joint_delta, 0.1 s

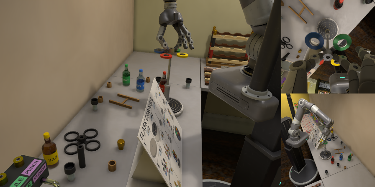R joints -79 29 -71 111 3 92 64, 433 181 359, -24 0 -97, -11 -99 2, 25, tips 0 -26 175, 30 94 176, 0 22 178, -30 94 176. Torso joints 840. Base. Camera -480 758 660, 80 -37 -47, -40 -91 3

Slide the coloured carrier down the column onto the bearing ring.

R502503502502504496500485t500521492i500500500m500469486r500500500 B500500500
